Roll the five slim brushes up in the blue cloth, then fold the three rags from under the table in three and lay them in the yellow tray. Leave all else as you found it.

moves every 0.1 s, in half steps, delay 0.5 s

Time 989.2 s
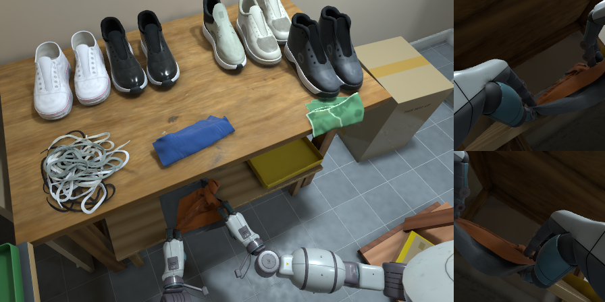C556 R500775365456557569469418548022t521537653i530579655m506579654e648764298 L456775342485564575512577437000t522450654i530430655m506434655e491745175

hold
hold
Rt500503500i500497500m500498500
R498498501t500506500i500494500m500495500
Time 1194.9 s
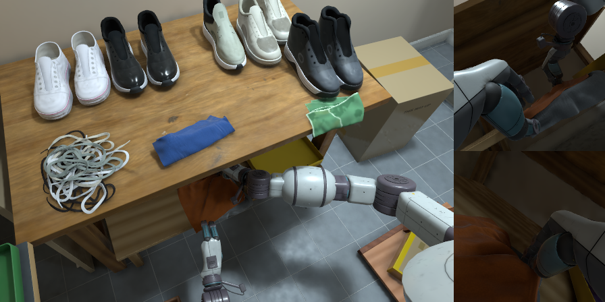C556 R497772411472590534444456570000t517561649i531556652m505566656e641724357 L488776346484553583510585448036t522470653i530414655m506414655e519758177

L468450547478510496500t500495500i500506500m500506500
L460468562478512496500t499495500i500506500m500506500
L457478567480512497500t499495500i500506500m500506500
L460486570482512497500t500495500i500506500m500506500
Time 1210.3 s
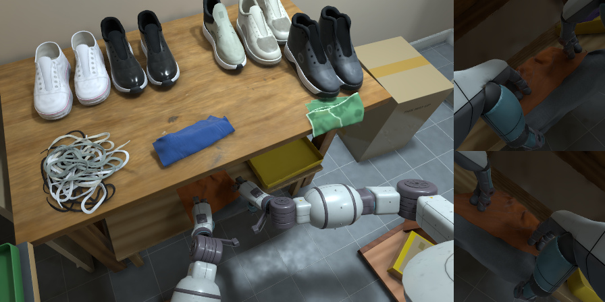C556 R521776379485596523448472581084t521506654i530610655m505610655e659726354 L482776359493596528523529407080t521492653i530391654m506392655e473741206

Ri499500500m501498500 Lt500497500i499502500m500502500
R501504496502500501500t500503500i500497500m500495500 L501502498502500499500t500494500i499506500m500505500
R503504491505500503500t500507500i500494500m500491500 L503504495504500501500t500491500i500509500m500509500
R503506491506500505500t500510500i500491500m500489500e509504495 L504504493507500502500t500489500i500511500m500511500
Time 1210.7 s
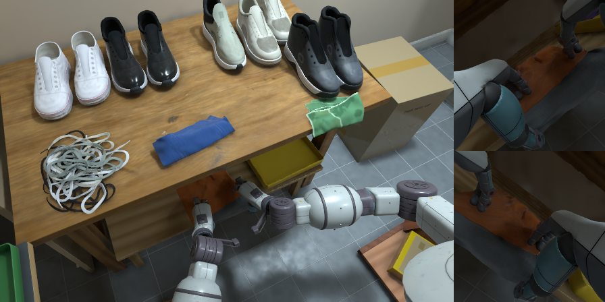C556 R521776379485596524448472581085t521506654i530611655m505611655e659727353 L482777359493596528523529407080t521492653i530391654m506391654e474742206

R503506491506500507500t500509500i500490500m500488500 L505504494507500502500t500489500i500511500m500512500
R505508488508500506500t500509500i500489500m500488500 L505506494509500502500t500490500i500511500m500512500
R505508488508500506500t500509500i500489500m500488500 L506508492509500502500t500491500i500511500m500512500
R505508488510500505500t500509500i500488500m500501500 L506508492509500502500t500492500i500505500m500500499
R505510490508500506500t500509500i500489500 L504510493507500502500t500498500i500505500m500498500
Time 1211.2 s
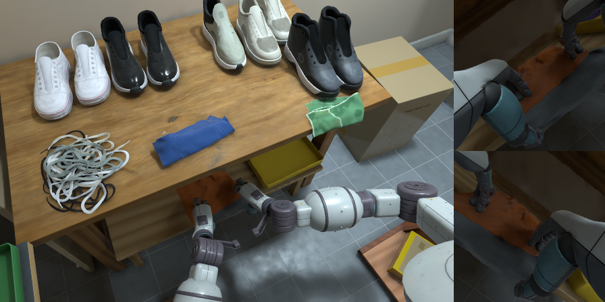C556 R522777378483595527449468580073t521511654i529604655m506605655e660728352 L482777359492595532522533408064t522484653i530400654m506397655e475743203

R503508495506500505500t500510500i500494500 L503508497506500500500t500498500i500505500
R498506501505500503500t500501499i500496499m500496499 L501506504504500501500t500501500i500502500m500501500
R497506503502500501500t501508498i500490498m500490499 L500506506502500501500t500496499i500505499m500503499
R497504503502500501500t500502500i500498500m500497500 L500506506502500501500t499500500m500502500
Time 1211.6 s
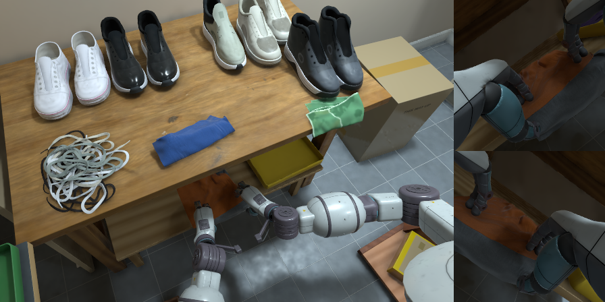C556 R522776377479592533450461578053t521521654i529593655m506596655e662729350 L483777358491592538522539410044t522473653i530411655m506407655e478744200

R497504503503500503500m500498500 L497504505504500501500t500498500m500504500
R497504503505500503500t499501500m500496500 L497504505504500501500m500507500
R497504505505500503500m500492500 L500504506504500501500m500505500
R497502503505500503500t500501500m500490500 L500502506504500501500t500499500m500505500
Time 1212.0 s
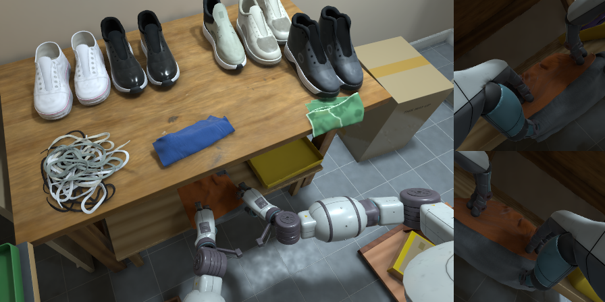C556 R522777377476589538452455575041t522530653i529587655m506595654e663732348 L483777358489590542521544413041t522471653i529412655m506405654e482746198

R497502503506500505500t501508498i500492498m500499499e500500500 L499502504505500503500t500501500i500499500m501500500
R499502502506500505500t502518495i500485496m500497498 L499502504507500502500t500493499i500504500m500502500
R499502504t502524493i500483495m501496498 Lt499500500i500500501
Ri500487497 Lt500499500i501500500m500501500
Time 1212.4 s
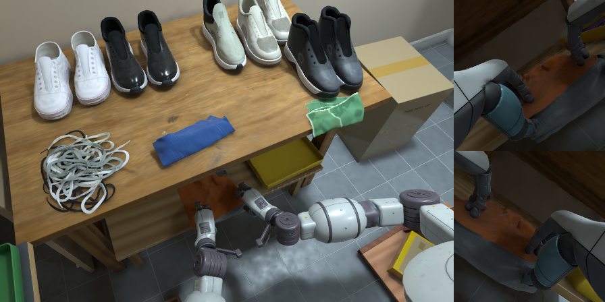C556 R521777378474587541453452574035t521533653i529586655m506590654e663733347 L483777359489588546521547414035t522469653i530415654m506411654e484747197

Rt502521495i500491498 Lt501492499i500504499m500503500
Rt501517496i500494499 Lt500500501i500499500
Rt501514497i500496499m500501501 Lt500501500i500499500
Rt501512497 Lm500502500
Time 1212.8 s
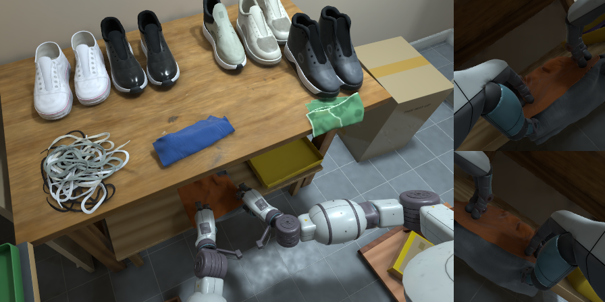C556 R521777378472585544454448572027t522535652i529579653m506586653e664733347 L483777360488586549520551416033t521468653i530417654m506413654e486749197

Rt500509498i500498500m499502501 Lt500500499i500499500m500502500
Rt500507499i500500501 Lt500499500
Rt500505500i500501501m500502501
Rt500504500i500502501 Lt500498500
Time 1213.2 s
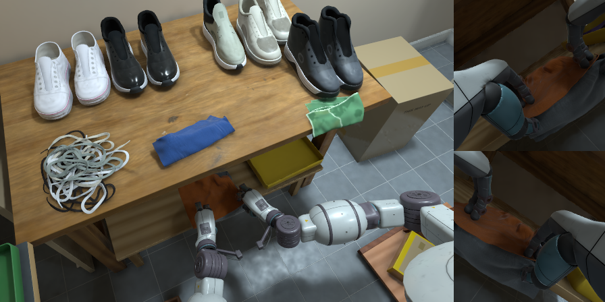C556 R521776377471585544454448572022t522537653i529575653m506583653e664733346 L483777360488586549520551416032t521468654i530417654m506415655e486749196

hold
hold
Lt500498500
R498506507502500499500 Lt500497500m500503500
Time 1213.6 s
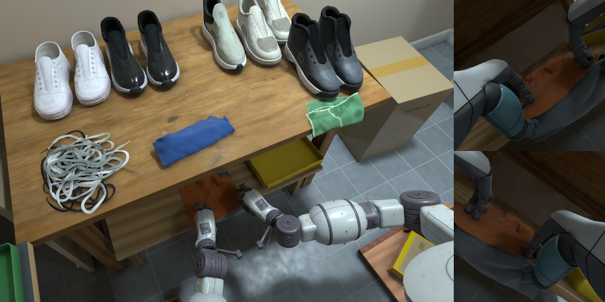C556 R521776377472585543454448572025t522535653i529576654m506585654e664733347 L483777360488586549520551416033t521470653i530416654m506416655e486749197

R499506504505500503500t500511497i500497499m500498499 L500504500504500501500t500494500i500504500m500506500
R502506499510500505500t501517496i500493498m500496499 L503504495509500503500
R501506498513500509500t501521494i500490497m500495498 L505504494513500502500t500498499i500504500m500502499
R501504498513500509500m500497499 L507506494516500504500i500504500m500500499
R501504496516500510500 L504504493518500505500i500504500
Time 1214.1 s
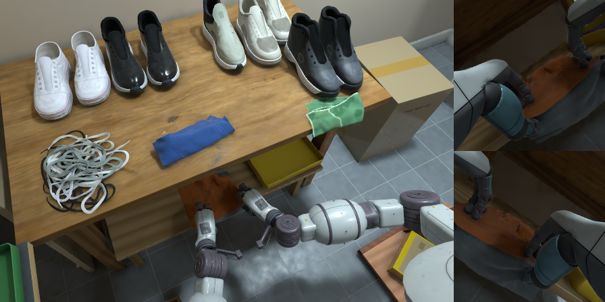C556 R521776378472585544454448572027t522534654i529577654m506586654e664733347 L483777360488586549520551416033t521469654i530416654m506416655e486749196

R501504498518500511500m500499500 L505504490520500504500i500504500
R503506497520500513500e504514484 L505502490523500506500i500505500
R503506497520502513500 L506504492523500506500i500504500
R501502498516502510500t500511497m500499500 L506504492518500505500i500505500
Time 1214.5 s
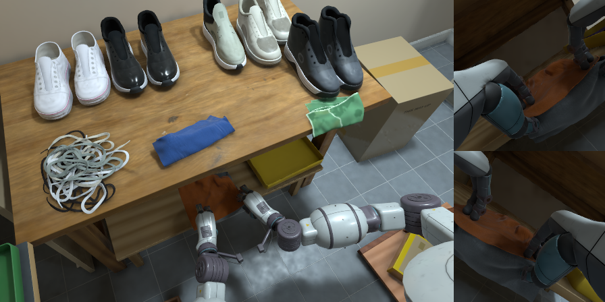C556 R521777377468581549456442568019t522538653i529574653m506582653e665734345 L483777359487582555519557420027t521467653i530420654m506419655e490751194

R499500498510500505500i500496499 L504500493511500503500i500505500
R501496498507500504500t500506498i500497499 L503498495507498502500i500505500
R501496498506500505500t500503500i500499500m500501501 L503498495505498503500i500505500
R501496496506500505500t500503500i500498500m500500501 L505498494507500502500i500505500
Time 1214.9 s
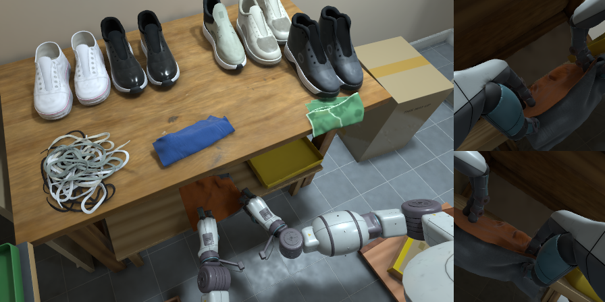C556 R522777375462572559461430560010t523545651i530571652m506581653e667738341 L484777358484572567517569430025t521467653i530425655m506418654e503756189

R501496496506500505500t500504499i500497499 L503498495509500502500i500506499
R501498496505500503500t499493503i500504502m500500501 L503500497i500506499
Rt499496503i500501502m500497501 Lt500497500i500502499m500501500
Rt499493503m500496501 Lt501490499i500506498m500503499
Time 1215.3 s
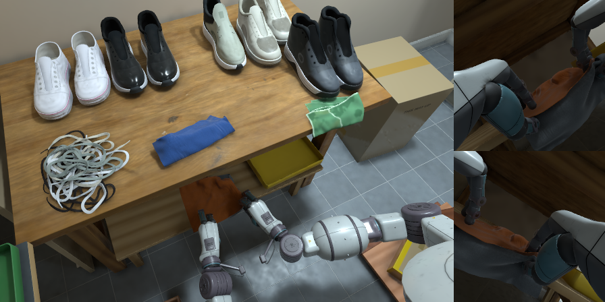C556 R522776374460566564465425555006t522549650i530570652m506580653e667740339 L485776357482566573516575435022t521467653i530431655m506418654e513759187

Rt500496500i500496500m500495500 Lt501484496i499509496m500506498
Ri500495500m500495500 Lt501484496i499511496m500506498
Ri500495500m500495500 L500500500t501488497m500505499
Ri500495500m500495500 Lt501489497i500509497
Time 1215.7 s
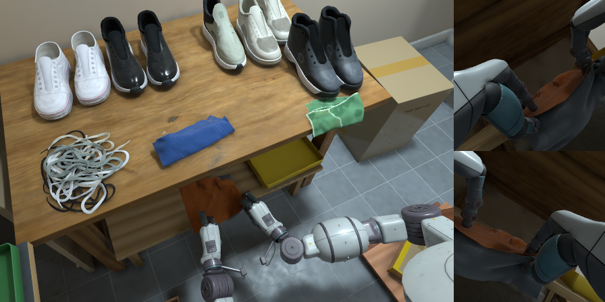C556 R523775374458562566466422553011t521545653i530573654m506580654e667740337 L486776356481563575515578439019t522467653i530437654m506418654e518760186

Ri500494500m500495500 Lt501489497i500510496m500503500
Ri500494499m500494499 Lt501488497i499511496
Rm500494499 Li499511496m500502500
Rm500495500 Lt501487496m500502500
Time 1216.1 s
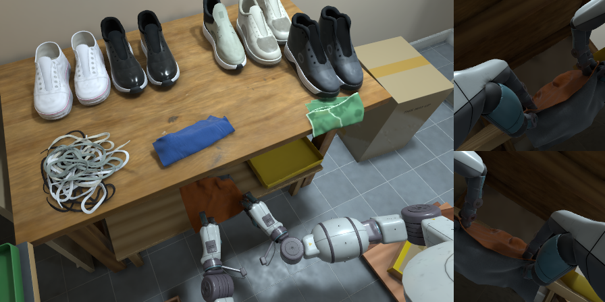C556 R523775374458562566466422553010t521542653i530568655m506575655e667740337 L486776356481563575515578439005t522457651i529440653m506424652e518760186

Rm500495500 Lt502486496m500503500
Rm500495499
Rt500504500m500498499 Lt502485496
Rt501511498i500493498m500496498 Lm500501500
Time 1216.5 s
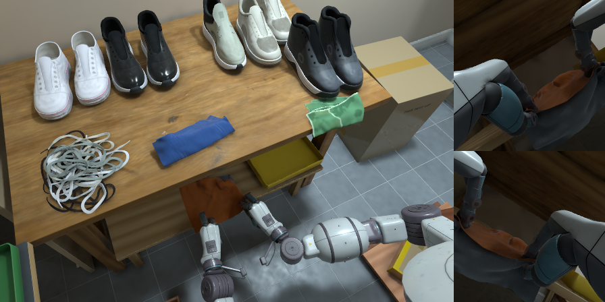C556 R522775374458562566466422553005t521541653i530563655m506568655e667740337 L486775356481563575515578439002t522457652i529440654m506428652e518760186

Rt502517495i499489496m500494497 Lm500501500
Rt502519494i499487495m500492496
Ri499487494 Lt503486496m500501500
hold
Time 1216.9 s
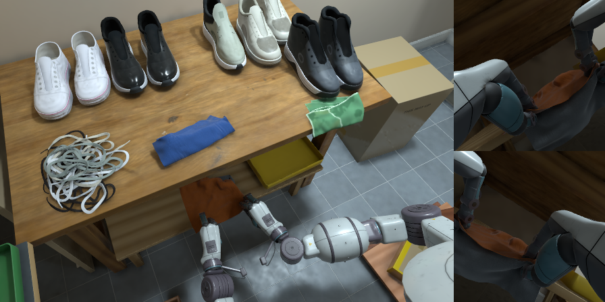C556 R522775374458562566466422552004t521540653i530562655m506565655e667740337 L486775356481563575515578439000t520456652i530441654m506430652e518760186

Ri499487495 Lm500501500
Lt504486496
hold
Rm501492497 Lm500501500
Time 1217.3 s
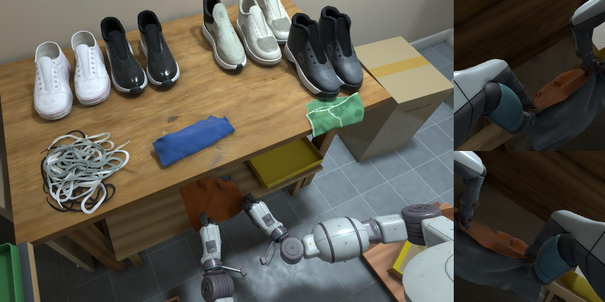C556 R522775374458562566466422552000t521543653i530562655m505565655e667740338 L486775356481563575515578439000t519455652i530441654m506431652e518760186

Ri500487495
Rt502518494
Rt502519494m501492496 Lt505486495
hold
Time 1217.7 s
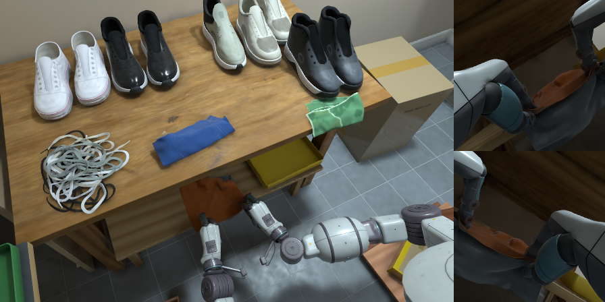C556 R522775374458562566466422552000t521543653i529562655m505565655e667740338 L486775356481563575515578439000t518454652i530441654m506432653e518760186

hold
hold
hold
hold
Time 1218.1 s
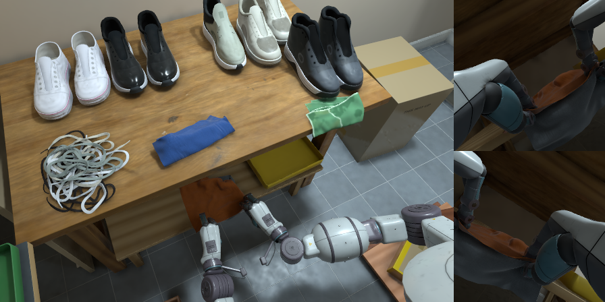C556 R522775374458562566466422552000t521543653i530561655m505565655e667740338 L486775356481563575515578439000t518453652i530441654m506433653e518760186

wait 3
L500502500502500499500t505486496
L499500498t505492497i499503498m500497500
L498496501498500499500t504503500i500489501m500491501
L495494506491500498500t504510501i500482502m500488502
L493496511487500498500t504512502i500479501m500490502
L494496514486500496500i500485500
L492498515486500496500t500504501i500494499m500498500
L494502514486500496500
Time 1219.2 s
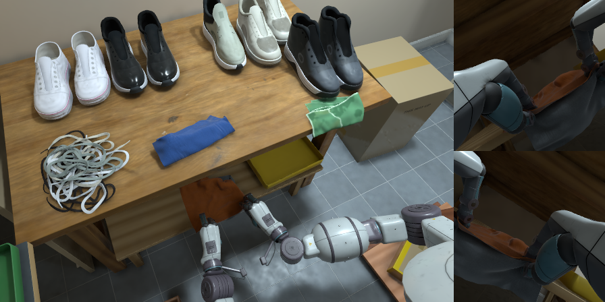C556 R522775374458562566466422552000t521543653i530561655m505565655e667740338 L486775355482563575515578439000t517454651i530439654m506429653e518760186

L493504512487500498500
L495506510489502497500
L495506510489500497500t500497499
L496510507489500497500
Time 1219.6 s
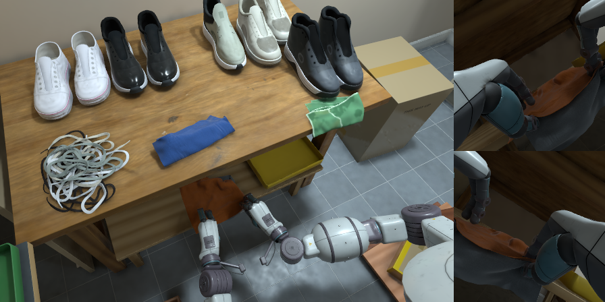C556 R522775374458562566466422552000t521543653i530561655m505565655e667740338 L484775358483570569517571432026t521465653i530419655m506420655e508758188

L495510506491500498500t499495499
L497508503494500500500
Lt499494499
Lt499494499
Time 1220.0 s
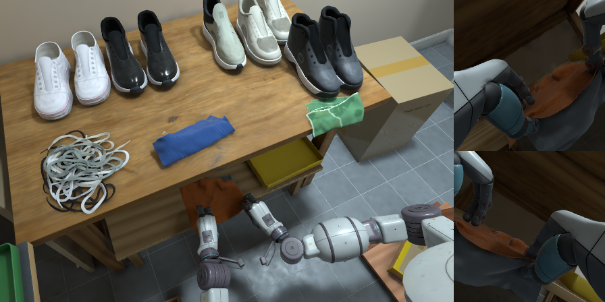C556 R522775374458562566466422552000t521543653i530561655m505565655e667740338 L483776359485577562519564426028t522468654i530419654m506419654e499755191

hold
Lt499494499
Lt498493499
L497502505499502498500t498496499i500498500m500498500
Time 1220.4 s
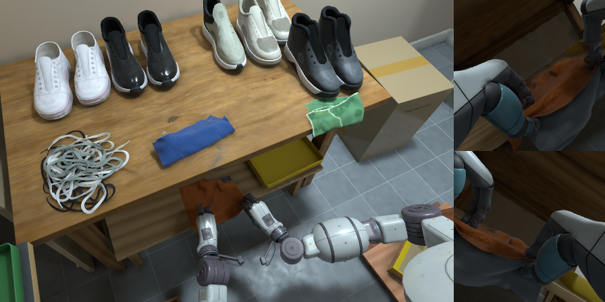C556 R522775374458562566466422552000t521543653i530561655m505565655e667740338 L483777359485580558519560422028t522467654i530419654m506419654e495753192

L496500507493502496500m500497500
L493498511484500496500
L493496512480500496500
L493496512477500494500
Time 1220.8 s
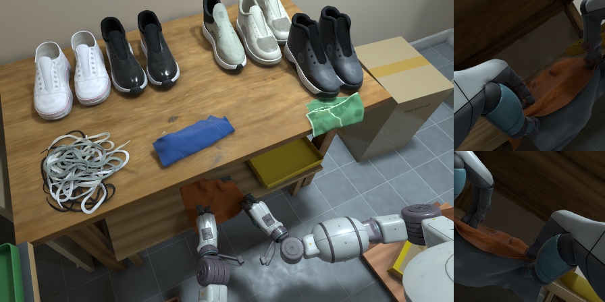C556 R522775374458562566466422552000t521543653i530561655m505565655e667740338 L483777359485580558519560422027t522467654i530419654m506419654e495753192

L493494512477500494500t499494498
L493494512477500494500t499493498e443468540
L493496511479500494500t499492498e451472540
L493496506484500496500t499491498m500498501
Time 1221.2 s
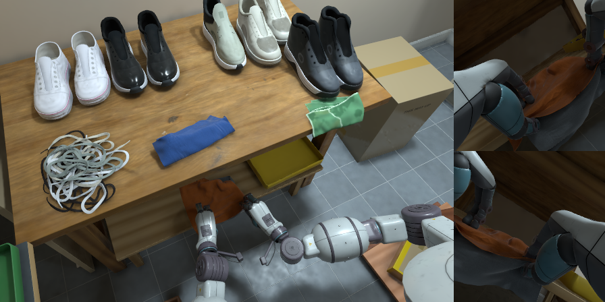C556 R522775374458562566466422552000t521543653i530561655m505565655e667740338 L483777360488586550521552417031t521469654i530417654m506417654e487750196

L501496498500502500500t500493499i500501500m500499501
L505496488516502504500t501492499i500504499m500501500
L506498486523500506500t501489498i500506499m500503499
L505502488523500506500m500503499
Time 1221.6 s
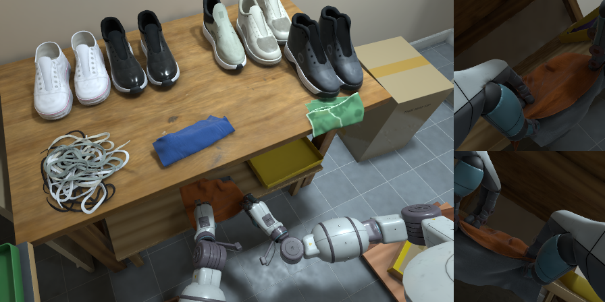C556 R522775374458562566466422552000t521543653i530561655m505565655e667740338 L482776361491593536523537410033t521471653i530417654m506417654e477744204

L505504490523500506500t500496500i500502500
L503506491523500506500t500499500i500499500
L504508493527500507500t500501500
L504512493529500508500m500501500
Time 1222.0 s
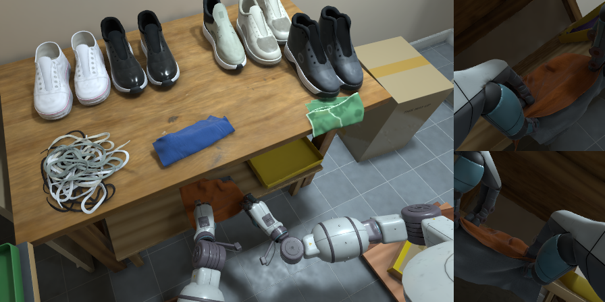C556 R522775374458562566466422552000t521543653i530561655m505565655e667740338 L483775359490590542521543412025t522464652i530420654m506417654e479745200

L504514493525500507500t500502501i500499501
L501514498516500506500t500502501m500500501
L498508507504498501500
L496504514493498498500
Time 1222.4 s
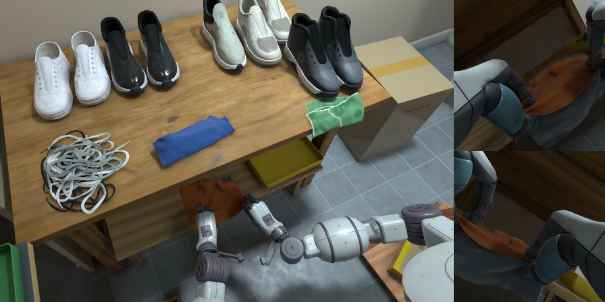C556 R522775374458562566466422552000t521543653i530561655m505565655e667740338 L484775358486581557519558421020t522461652i530422654m506419654e491751192

L492500515484500496500i500501500m500501500
L492500515480500496500
L492500515480500496500e429470528
L493502512484500494500
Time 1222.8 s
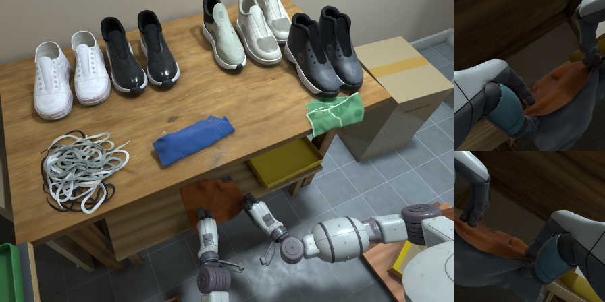C556 R522775374458562566466422552000t521543653i530561655m505565655e667740338 L484777358484573566517568429023t522463653i530421654m506419654e502756189

L494504508491500497500
hold
hold
hold
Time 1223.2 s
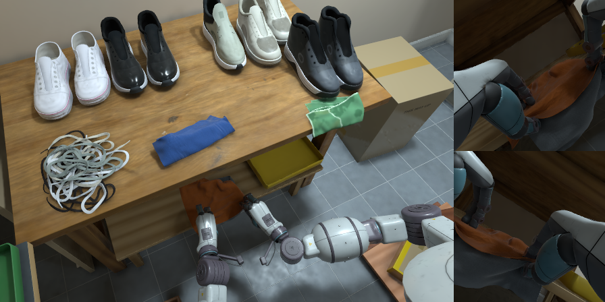C556 R522775374458562566466422552000t521543653i530561655m505565655e667740338 L483777360486581557519559422027t523468654i530421655m506420654e494753192

hold
hold
hold
hold
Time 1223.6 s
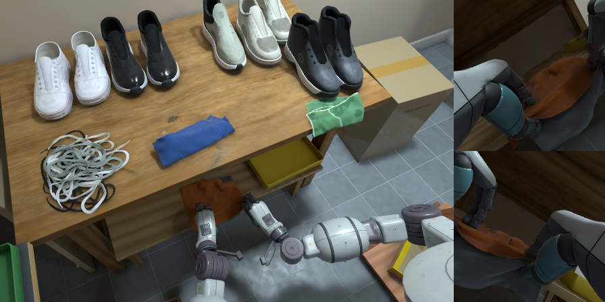C556 R522775374458562566466422552000t521543653i530561655m505565655e667740338 L483776360487584553520554418028t523470654i530421655m506420654e487749196

hold
hold
L496506501496500499500i500499500
L498504499491500498500t498498499i500496500m500496500
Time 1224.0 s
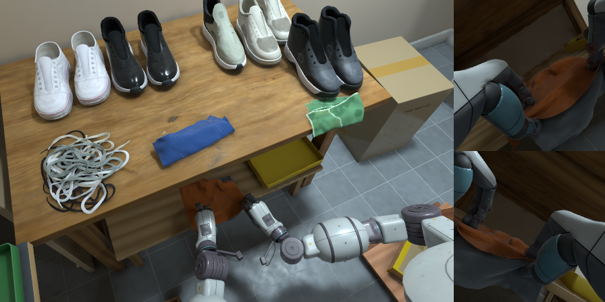C556 R522775374458562566466422552000t521543653i530561655m505565655e667740338 L483776360487584553520554418028t523470654i530421655m506420654e487749196

L499504498489500497500t498507500i500488501m500489501
L499504498486500496500t498514499i500482500m500483500
L498504501486502496500t499514500i500484500m500484500
L495500506489502497500m500488499
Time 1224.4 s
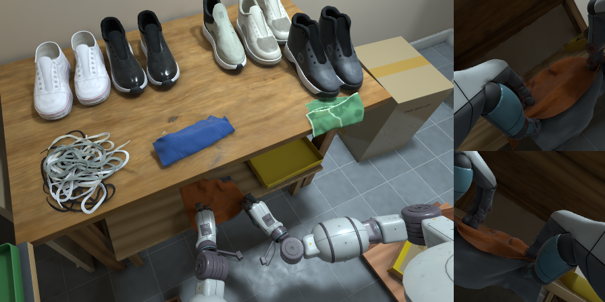C556 R522775374458562566466422552000t521543653i530561655m505565655e667740338 L483776360487584552520554418028t523469654i530421655m506420654e487749196

L494500508489500497500m500496500
L494498508489500497500
L496498507491500497500m500502500
L496500507491500498500
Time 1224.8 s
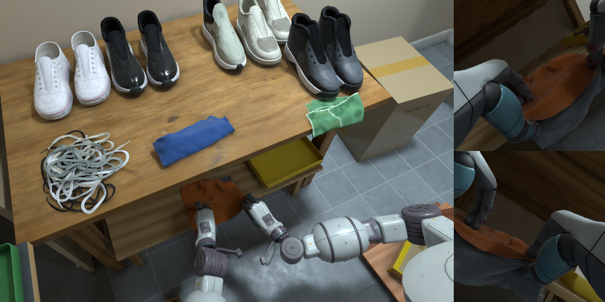C556 R522775374458562566466422552000t521543653i530561655m505565655e667740338 L483777360489589545521546414051t521478653i530407655m506406655e482747198

L496500507491500498500m500501500
L494500508493500498500
hold
hold
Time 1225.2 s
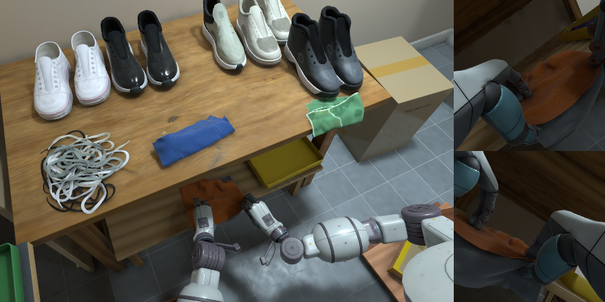C556 R522775374458562566466422552000t521543653i530561655m505565655e667740338 L482777361491592538522539411063t521484653i530401655m506399654e477744202

hold
L500502500
hold
hold
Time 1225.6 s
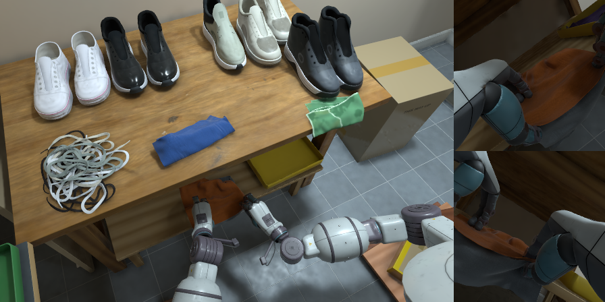C556 R522775374458562566466422552000t521543653i530561655m505565655e667740338 L481777362492594533522534409062t521484653i530401655m506401654e474742206

L501502502500500500500t500497500i500503500m500502501
L499502504502500499500t500495500i500505500m500505500
L499502504502500501500i500505500
L499502504504500501500i500502500m500502500
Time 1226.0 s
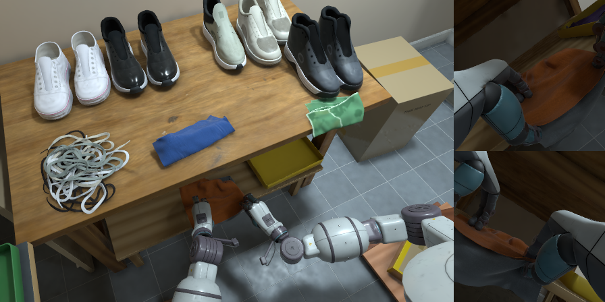C556 R522775374458562566466422552000t521543653i530561655m505565655e667740338 L481777362492594533522534409063t521484653i530401655m506400654e474742206

L499502504504500501500t501490499i500506499m500504499
L497502505t501483497i500510498m500506499
L497502505502500501500t502481497i500510498m500506499
L497502505
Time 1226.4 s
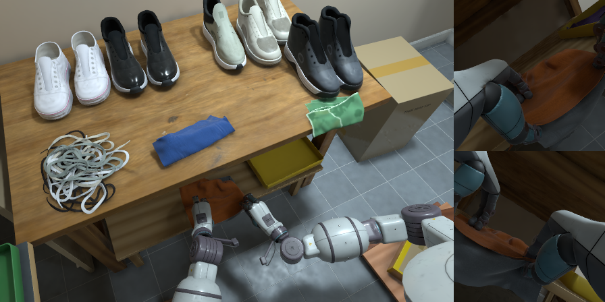C556 R522775374458562566466422552000t521543653i530561655m505565655e667740338 L481777363491593535522536409056t521480653i530405655m506403654e474742206

Lt501489499i500500501m500502500
Lt500494500i500496501m500500501
Lt500495500
hold
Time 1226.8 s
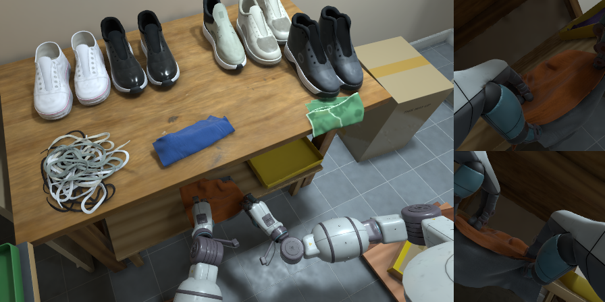C556 R522775374458562566466422552000t521543653i530561655m505565655e667740338 L481777363491593537522538410049t521480653i530413653m506407654e475743205

Lt500495499i500498500m500499500
hold
hold
Lt500495500
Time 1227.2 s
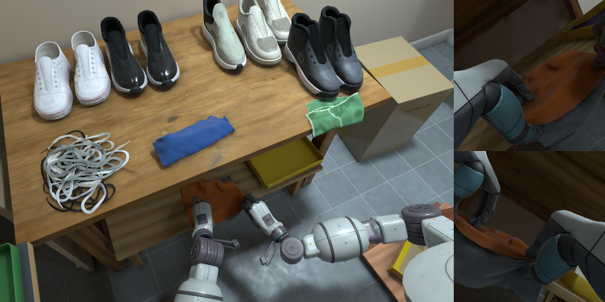C556 R522775374458562566466422552000t521543653i530561655m505565655e667740338 L481776363491592537522538410050t521480653i530412654m506409654e476743205

Lt500493500i500501500
Lt500491500i500502500m500501500
L498504501498500499500t500493500i500500501m500499501
L501504498498498499500t500498500i500494501m500495501
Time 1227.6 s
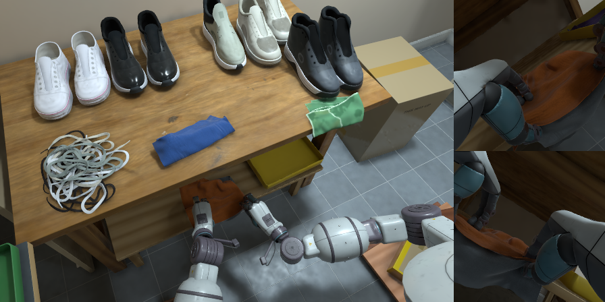C556 R522775374458562566466422552000t521543653i530561655m505565655e667740338 L481776363491592537522538410052t521482653i530409654m506408654e476743205

L503504495496498499500t500503499i500490500m500492500
L505504494496498499500t500505500i500491500m500492500
L503506495504498501500m500494500
L505510494518496503500i500498500e535520471
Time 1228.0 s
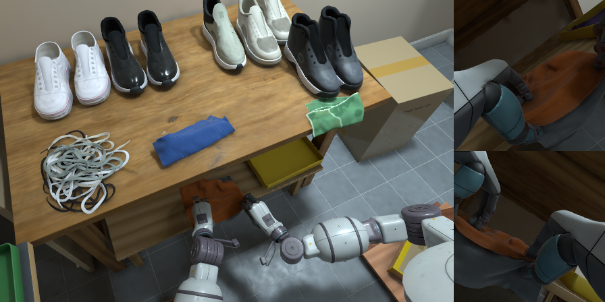C556 R522775374458562566466422552000t521543653i530561655m505565655e667740338 L481776363491593537522538410051t521481653i530410654m506408654e476743205

L505512494525496507500e556532463
L505514494526496509500m500501500
L505514494526496509500
L505512496523498508500
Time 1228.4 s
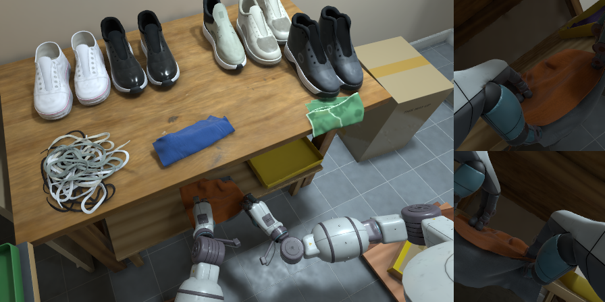C556 R522775374458562566466422552000t521543653i530561655m505565655e667740338 L482777362491593535524536410063t521484653i530400655m506400654e476743206

L503510497516498506500
hold
hold
hold
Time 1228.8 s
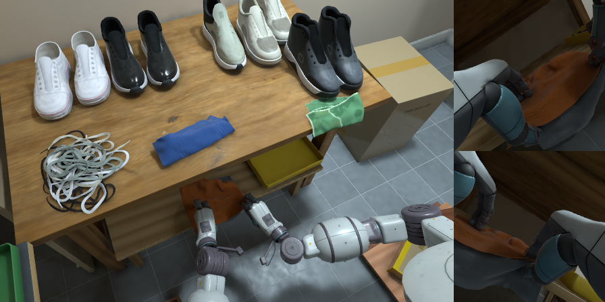C556 R522775374458562566466422552000t521543653i530561655m505565655e667740338 L482779361485584552524554419066t521485654i530399655m506398654e490751197

hold
hold
hold
L499502502504500501500t500499500i500501500m500501500
